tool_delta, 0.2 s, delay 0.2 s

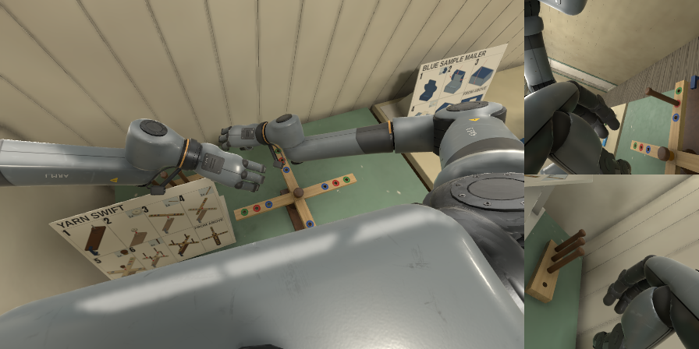R -91 586 387, -30 89 33, -95 -31 -4, 34, tips 17 22 124, 26 72 124, 6 72 125, -15 72 121. L -38 460 212, 43 86 29, -85 27 44, 38, tips 16 -19 124, 26 -74 125, 6 -74 125, -15 -75 121. Base. Head -14 64. Camera 791, 0 90 44, 100 0 0

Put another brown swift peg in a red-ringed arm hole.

R541588526489508467501t500500499i500500500m500500500r500500500 L490572431502512504501t500500500i500500500m500499500r500500500 B500500500
